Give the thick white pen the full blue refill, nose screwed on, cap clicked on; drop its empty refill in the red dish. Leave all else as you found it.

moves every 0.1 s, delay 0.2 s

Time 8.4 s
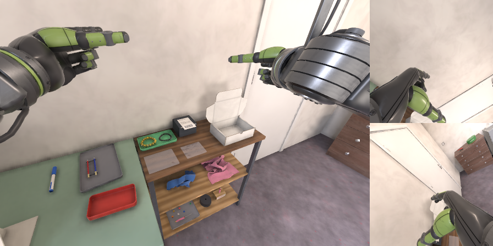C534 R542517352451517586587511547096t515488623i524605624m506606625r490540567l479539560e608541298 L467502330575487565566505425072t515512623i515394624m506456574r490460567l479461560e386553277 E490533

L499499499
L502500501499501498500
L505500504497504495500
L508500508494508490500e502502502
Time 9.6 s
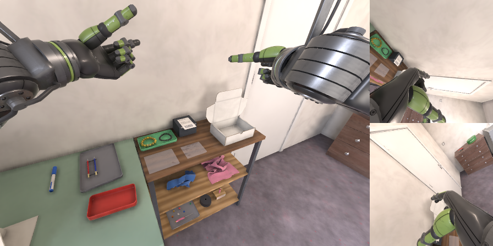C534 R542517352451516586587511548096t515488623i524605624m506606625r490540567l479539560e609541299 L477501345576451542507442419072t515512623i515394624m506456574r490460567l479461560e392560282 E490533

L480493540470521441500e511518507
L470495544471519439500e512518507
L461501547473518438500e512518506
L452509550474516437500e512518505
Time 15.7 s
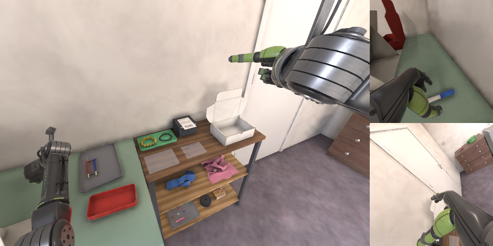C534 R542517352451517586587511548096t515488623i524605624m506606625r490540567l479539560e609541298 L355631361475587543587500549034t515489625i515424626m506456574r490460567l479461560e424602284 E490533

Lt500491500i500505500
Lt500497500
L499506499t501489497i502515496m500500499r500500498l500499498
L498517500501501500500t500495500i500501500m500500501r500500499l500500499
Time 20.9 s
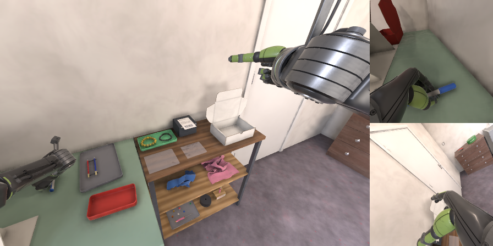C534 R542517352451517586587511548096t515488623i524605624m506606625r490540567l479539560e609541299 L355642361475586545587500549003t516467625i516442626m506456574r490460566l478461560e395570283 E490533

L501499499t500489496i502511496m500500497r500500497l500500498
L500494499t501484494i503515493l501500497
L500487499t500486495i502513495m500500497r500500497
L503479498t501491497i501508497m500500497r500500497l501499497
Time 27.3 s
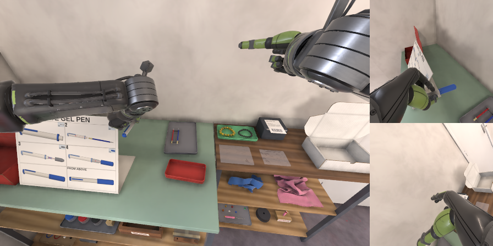C541 R552514350459516590591511540096t515488623i524605624m506606625r490540567l479539560e615538290 L462574361510586550598500480000t516465624i516444626m506456565r490458557l479459552e415529299 E495541

hold
hold
hold
hold
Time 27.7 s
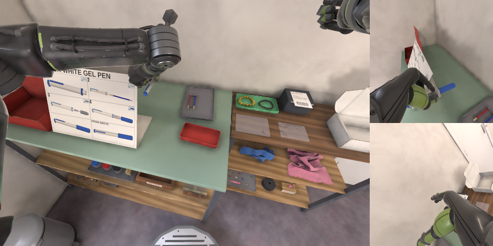C549 R562512347467516593594511532096t515488623i524605624m506606625r490540567l479539560e619536282 L474572366514586548596500471001t517466625i516444625m506456565r490458558l478459553e421526308 E500549

hold
L499509493500505500500
L499520487501511500500
L498529482501515500500
L498534479501518500500
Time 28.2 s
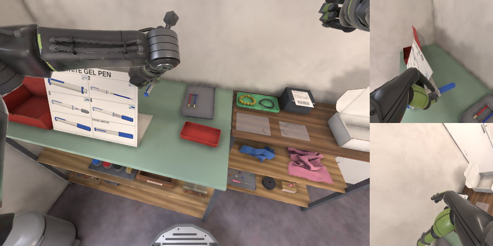C549 R562512347467516593594511532096t515488623i524605624m506606625r490540567l479539560e619536282 L474576364518586548593500464001t517466625i516444625m506456565r490458558l478459553e418528308 E500549

L498536478501519500500e475516492
L499536478501519500500e479515492
L499536478501519500500t500492497i501508497e478517491
L500536478501519500500t500493498i501506498m500499499r499500499l500500499e479519491
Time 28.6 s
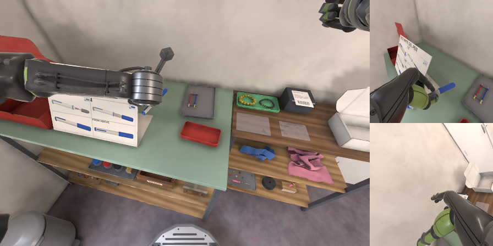C549 R562512347467517593594511532096t515488623i524605624m506606625r490540567l479539560e620536282 L475591355530585542580502440001t517466625i516444625m506456565r490458558l478459553e408535305 E500549

L499536478501519500500e481520490
L499536479501519501500t500494498m500499500
L499536479501519500500t500492498i501508498
L500536478501519500500t500494498i501506498m500501500
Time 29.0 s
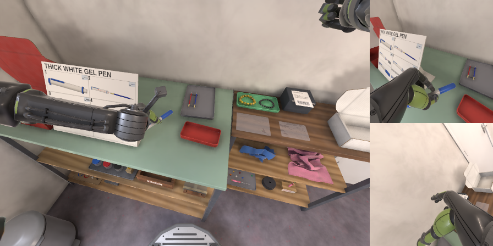C549 R562512347467516593594511532096t515488623i524605624m506606625r490540567l479539560e620536282 L475608346540585533560503420001t517466624i516444625m506455564r490458557l478459552e399544301 E500549

L500535479501519500500t500493498i501507498m500501500e479530482
L499535481501518500500t500494498e482529482
L499534486501513500500t500492498e490524488
L499532491500507500500t501491497i502509496m500500499e495526491
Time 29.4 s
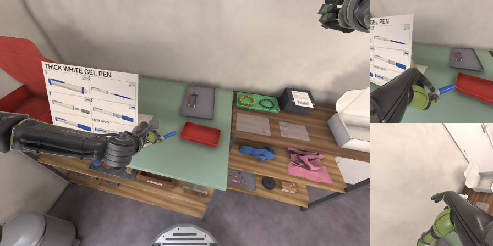C549 R562512347467516593594511532096t515488623i524605624m506606625r490540567l479539560e620536282 L476624337548585522535504406001t516466624i516444626m507456565r490458557l478459552e391556294 E500549

L500526496500503500500t501494498i501506498
L499519499
L500512500m500500501
L500507499r500500501l501500501
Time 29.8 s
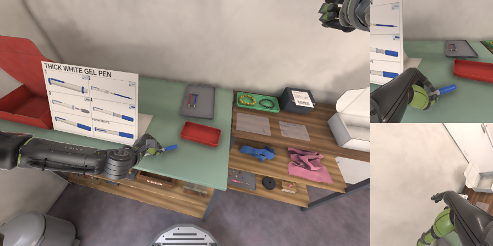C549 R562512347467517593594511532096t515488623i524605624m506606625r490540567l479539560e620536282 L476635334549585519528505404001t516465624i516444626m507456564r490458557l478459552e390564292 E500549

L500503499
Lt501493498i501507497
Lt500491498i501509497r500500499l500500499
Lt500490497i501510496m500500499r500499498l500499499
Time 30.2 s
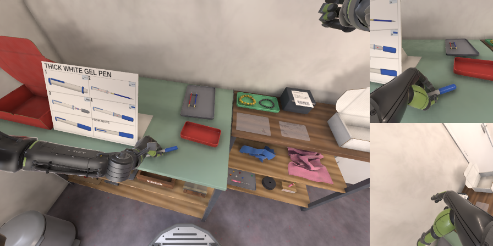C549 R562512347467516593594511532096t515488623i524605624m506606625r490540567l479539560e620536282 L476637335549585519529505404001t517466624i516444625m507456565r490458558l478459552e391566292 E500549

Lt501488497i502512496l500499499
L499502499t501486496i502513495m500499498
L499503499i502514495l500500499
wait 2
Lt500490497i502510497
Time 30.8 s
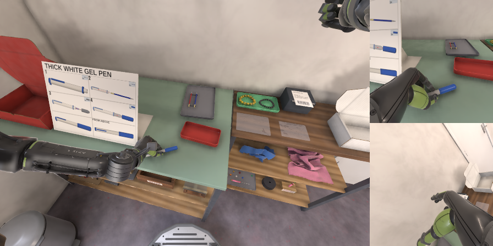C549 R562512347467516593594511532096t515488623i524605624m506606625r490540567l479539560e620536283 L476637335550585519529505404001t517465624i516444626m507455563r490457556l478458551e391566292 E500549

Lt500496499i501503499
Lt500501500i500499500
L500503499t500503500i499497500
L500503499t500505500i499495500
Lt498511500i499488499m500502504r500502503l501502502
Lt497512500i499487499m500501504r500503504l501502505
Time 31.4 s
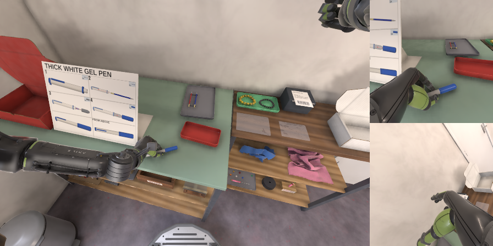C549 R562512347467517593594511532096t515488623i524605624m506606625r490540567l479539560e620536282 L476637335550585519529505404005t518467624i516441626m507455563r490457556l478458551e391566292 E500549

Lt496513500i499488499m500501507r500502507l501501504
Lt495511500i500497500m500500506l500500502
Lt494510501i500502501m500500506r500500504l500500503
Lt494508501i500504501l500500503
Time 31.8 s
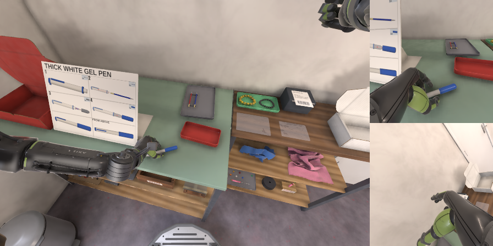C549 R562512347467517593594511532096t515488623i524605624m506606625r490540567l479539560e620536282 L476637335550585519529505404018t518475623i515428624m507456570r490460563l478460555e391566292 E500549

Lt493507501r500500502
Lt493507501l501500502
hold
Lt493506501
Lt493506501l500501501
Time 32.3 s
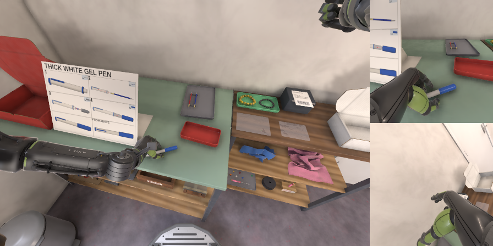C549 R562512347467516593594511532096t515488623i524605624m506606625r490540567l479539560e620536282 L476637335550585519529505404018t516477624i515432626m507456573r490460566l479461560e391566292 E500549

Lt492506501m500500501
Lt492506501
hold
Lt492506501
L499502497
L499491497
L499480497t492506500
L500473499t499498500e497484500
L500476499t505494499e498484501
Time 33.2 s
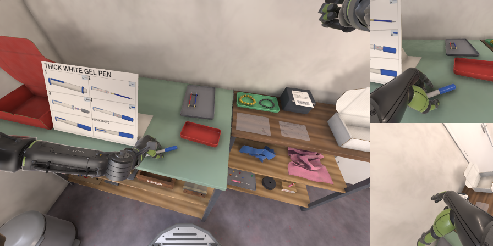C549 R562512347467517593594511532096t515488623i524605624m506606625r490540567l479539560e620536282 L476635334549585519529504404022t510481625i515432626m507456574r490460566l478461560e390564291 E500549

L500486499t506494499
L500495499
hold
Lt501499500
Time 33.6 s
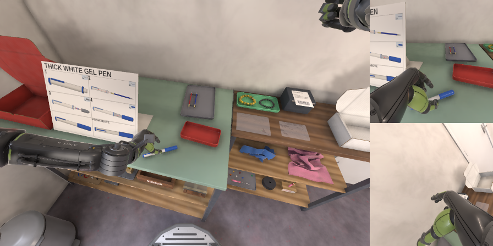C549 R562512347467517593594511532096t515488623i524605624m506606625r490540567l479539560e620536282 L476627334549585519529505404017t514476624i515432626m507456574r490460566l478461560e389559291 E500549

Li500499500
Lt515494500i500489501m499501504r500500501
Lt540475492i499461496m498491530r500500517l500500504
Lt549456477i506442484m496449550r497473548l497492530
Lt534443462i509447477m497404530r493421545l487457543
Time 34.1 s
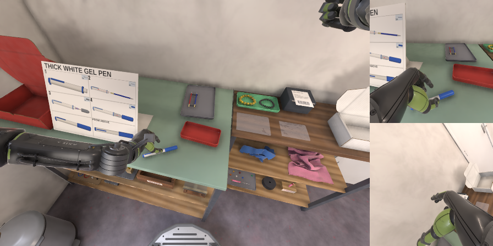C549 R562511347467517593594511532096t515488623i524605624m506606625r490540567l479539560e620536282 L476627334549585519529505404016t525472625i515424626m506457578r490460567l478461560e389559291 E500549

Lt501443456i509468479m500407497r493403513l478424522
Lt487464472i506486488r496427482l483432497
Lt489487491i504493493m502482486r500475486l495465486
Lt495498500i501505503m500496496r500496497l501487490
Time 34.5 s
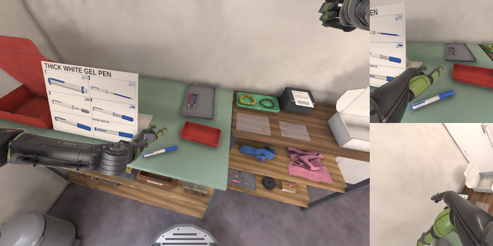C549 R562512347467517593594511532096t515488623i524605624m506606625r490540567l479539560e620536282 L476627334549585519529505404029t567404579i524362603m503359614r483374612l461402602e389559291 E500549

Lt501502501i499528513m500517509r501511507l502497498
Lt504504503i497549509m500545514r502532512l504514507
Lt505505504i498545500m501555504r503549505l506537509
Lt505504502i499529492m500542494r503545495l507544500
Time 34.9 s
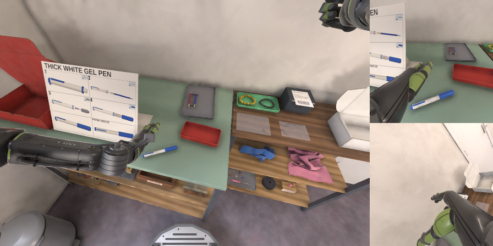C549 R562512347467517593594511532096t515488623i524605624m506606625r490540567l479539560e620536282 L476627334549585519529505404013t559399576i525380611m504363614r483369608l460382590e389559291 E500549

Lm500520493r502524493l504528495
Lt501502501m500507496l502512496
Lt500501501r500503498l501505497
R499500498500499499500t500505501i500493501m500494500 L499498499i499514493m500515492r500516490l502514491
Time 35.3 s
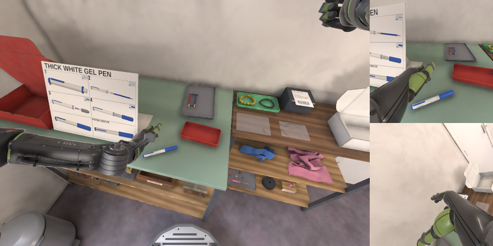C549 R562512347467517593594511532096t515488623i524605624m506606625r490540567l479539560e620536282 L476627334549585519529505404000t564404579i523419605m505414612r487419608l468428594e389559291 E500549

R493505498499497496500t500512501i500485501m500488500 L497489498498504498500
R487512498497493492500t500513501i500486501m500488500 L494478497495508497500i500505497m500505497r500505497l500504497
R482517497495490489500t500513500i500489500m500488500 L491469497492511495500i500503498m500503498r501503498l500502498
R480520497495489487500t500512500i500489500m500488500 L490465495490513494500t499499500i500503498m500503498l500502498e481462475
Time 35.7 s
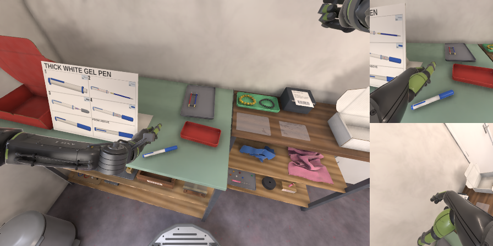C549 R560513347464519591593507535084t515497624i524594626m506597625r490540567l479539560e620536282 L475624334551585515525502403000t564404580i522431599m505428604r487434599l470441585e385555288 E500549

R478521497495488487500t500513500i500490500m500488500 L491464495491513494500t497499499i500503498r500503498e486465477
R478521497494488486500t500512500i500489500m500488500 L492467496492512495500t501500500i500501499m500502499r500502499e490475480
R478522498494488486500t500511500i500488500m500488500 L494474497494510496500t501501500e491487483
R478521498494488486500t500509500i500494500m500488500 L496480498496507496500t502501500e495494489
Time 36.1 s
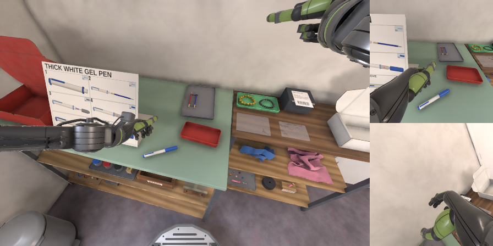C549 R551523346455534583586493550054t515512624i524580626m506582625r490540567l479539560e620538283 L471610332559581494507488401000t562403580i522434597m505431603r488436598l470443584e379542278 E500549

R478522497494488486500t500508500i500494500m500495500 L498489498497504498500e498498495
R477521497495488487500t500503500m500496500
R477522498495487487500t500499500i500498500m500499500
R478523498494488486500t500505499i500496499m500495499r500500499l500500499
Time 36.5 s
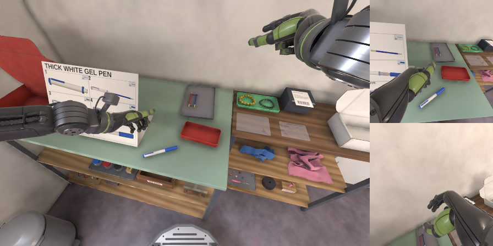C549 R542534345450551570573481565032t515524624i524570626m506570625r490540567l479539560e618539285 L470603331561578484497482402000t564404580i522434597m505431603r488437597l470443583e377540275 E500549

R478524497494488486500t500501500i500499500m500499500l500501500
R477525497495488487500t500507499i500497499m500497499r500500499l500500499e490499510
R477527498495488487500t500499500i500501500m500501500l500500501
R477529498494488486500t500499500 L500499499
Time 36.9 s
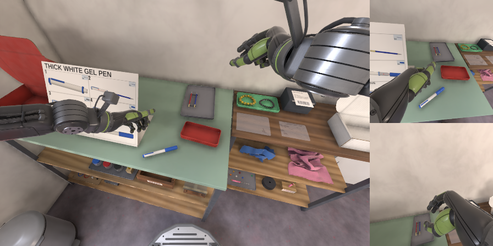C549 R532545344451566556556474579026t515526624i524567625m506567625r490540566l479539559e615540290 L470603330561578484497482402000t564404580i522434597m505431603r488437597l470443583e377540275 E500549

R477533498494488486500
R476535498495488486500i500501500
R476538497495488487500e485505515
R477541497494488487500
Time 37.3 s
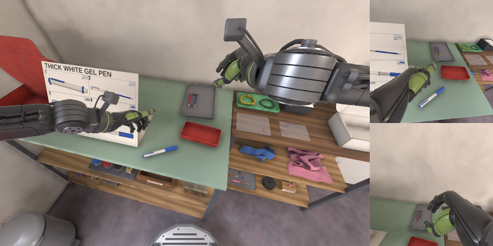C549 R522559343458580542535472589027t515526624i524568625m506568625r490540566l479539560e608542296 L470603330561578484497482402000t564404580i522434597m505431603r488437597l470443583e377540275 E500549

R477542497494488486500
R476544497494488486500
R476544498495488487500
R476544498495488487500e473510516
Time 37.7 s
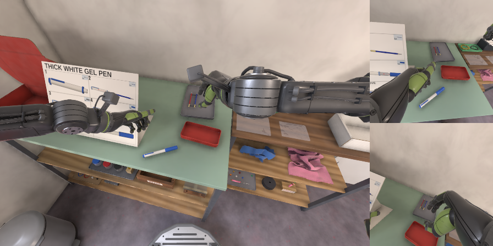C549 R512578341469591528512475596027t515526624i524568625m506568625r490540566l479539560e600546304 L470603330561578484497482402000t564404580i522434597m505431603r488437597l470443583e377540275 E500549

R476544497495488486500e472510516
R477544497495488486500e470510515
R477545496494488487500e468511513
R477543496494488487500
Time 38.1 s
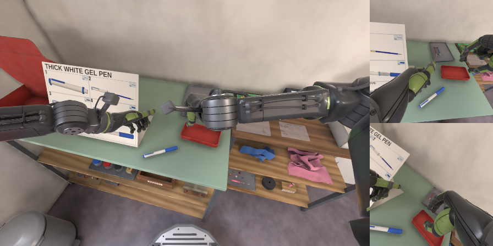C549 R502599341485598516490483598027t515526624i524568625m506568625r490540566l479539560e587551310 L470603330561578484497482402000t564404580i522434597m505431603r488437597l470443583e377541275 E500549

R478540497495489488500
R480536497496490489500
R485529497497492491500
R489520498498494494500
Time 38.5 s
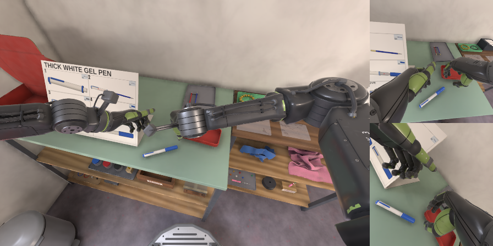C549 R493616339503600506471495596027t515526624i524568625m506568625r490540566l479539560e573556314 L470602330561578484497482402000t564404580i522434597m505431603r488437597l470443583e378540275 E500549

R495510499
hold
R501499499500500500500
hold
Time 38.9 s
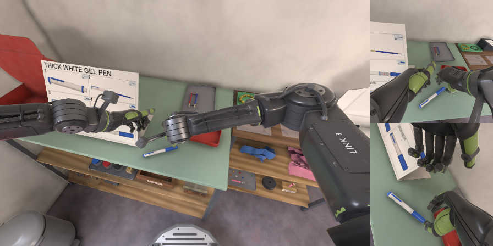C549 R489624339510599504464500593027t515526624i524568625m506568625r490540566l479539560e569558315 L470602330561578484497482402000t564404580i522434597m505431603r488437597l470443583e378540275 E500549

hold
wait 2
R502498499
R502497498 L502499499
hold
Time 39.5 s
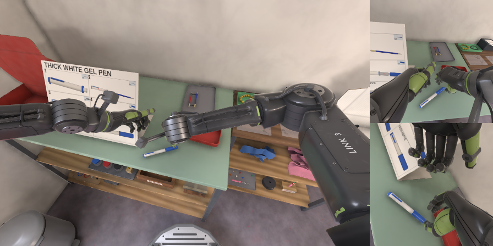C549 R489624339511599504464500593027t515526624i524568625m506568625r490540566l479539560e569558315 L470602330561578484497482402000t564404580i522434597m505431603r488437597l470443583e378540275 E500549

hold
hold
R502509499500503500500e496503500
R503519499500505500500
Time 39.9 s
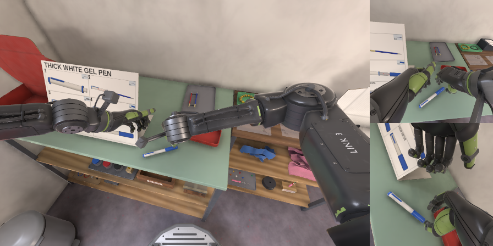C549 R489624339510599504464500593027t515526624i524568625m506568625r490540566l479539560e569558315 L470602330561578484497482402000t564404580i522434597m505431603r488437597l470443583e378540275 E500549

R502520499501504500500
R502516499501502500500
R501512499500501500500
R501510499
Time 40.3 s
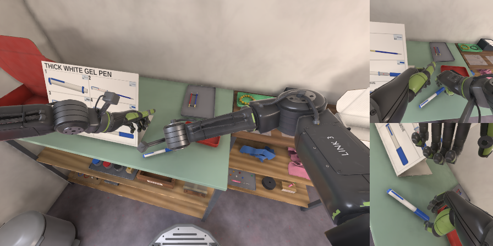C549 R490632339511599504470500595027t515526624i524568625m506568625r490540566l479539560e567563315 L470603330561578484497482402000t564404580i522434597m505431603r488437597l470443583e378540275 E500549

R501510498
R501509498
R501505499
hold
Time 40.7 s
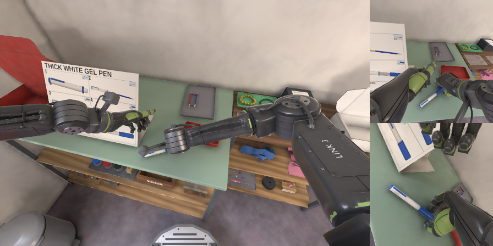C549 R490636339511599504470500595027t515526624i523567625m506568625r490540566l479539560e566566314 L470603330561578484497482402000t564404580i522434597m505431603r488437597l470443583e378540275 E500549

hold
R501502499t500504501i500498501m500496501
Rt500504500m500496500
Rt500505500i500497501m500495500
Rt500506500i500495500m500494500
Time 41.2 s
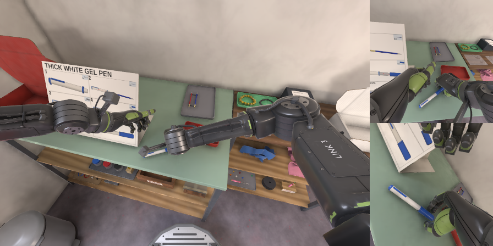C549 R489636339510599504470499595024t515527625i523566625m506566626r490540566l479539560e566566315 L470603331561578484497482402000t564404580i522434597m505431603r488437597l470443583e378540275 E500549

Ri501495500
Rt500505500i500494500m500495500
Rt500500499i500494500m500500499
R502501497i500493499m500500499
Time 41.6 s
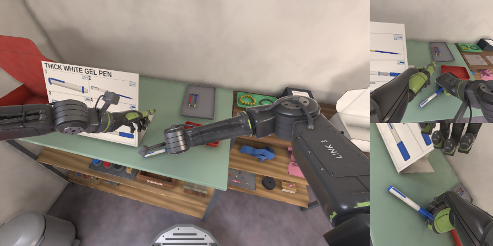C549 R489636339510599504470499595014t515532625i524562626m506560626r490540566l479539560e566566314 L470603330561578484497482402000t564404580i522434597m505431603r488437597l470443583e378540275 E500549

R502495497t500503499i500497499m500498499
R502487497t501510498i499496498m500495499l500500499e499489502
R502479498502498501500t502517496i499495498m500493498r500500497l501500497
R503476496504495502500t502519494i498492497m500492496
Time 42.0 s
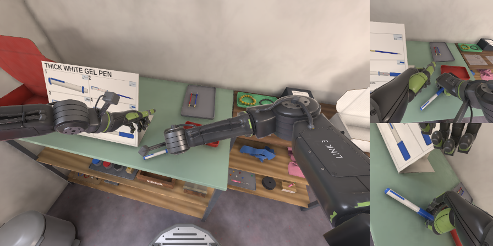C549 R490635339511599503470500595013t515531624i524559626m506560625r490540566l479539560e567564315 L470603330561578484497482402000t564404580i522434597m505431603r488437597l470443583e378540275 E500549

R505479495507491503500r500500497l501501497
R507484493509488504500m499491496r500500497l501500497
R509488492511487505500m499492497l500500498
R509489491512487506500r500500497l500500498 L503500499
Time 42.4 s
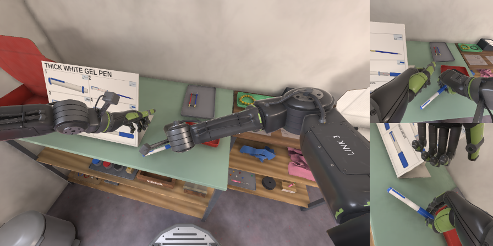C549 R491626338507599512461491592011t515534624i523559626m507559625r490540562l479540556e574560314 L471603330561578484497482402000t564404580i522434597m505431603r488437597l470443583e378540275 E500549

R509489489513489506500 L509507499
R509488489515491507500r500501497l500501498e522506491 L516515499
R510488489516495507500e518508492 L523521499
R510487489517499506500 L527525499
